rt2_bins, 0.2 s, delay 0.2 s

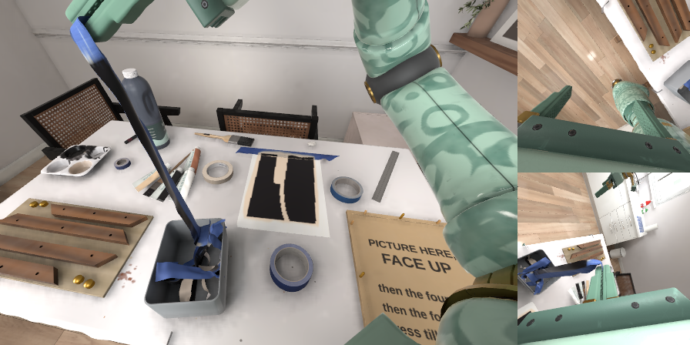R 423 -23 1244, 35 76 -55, 40 41 82, 1. L 386 432 1091, 0 0 -100, 0 -100 0, 110. Base. Head -29 44. Camera 184 -39 1271, 63 -35 -69, -48 -88 0

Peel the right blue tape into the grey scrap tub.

0 128 128 128 128 128 128 255 128 128 128 128 128 128 0 128 128 128 128 128
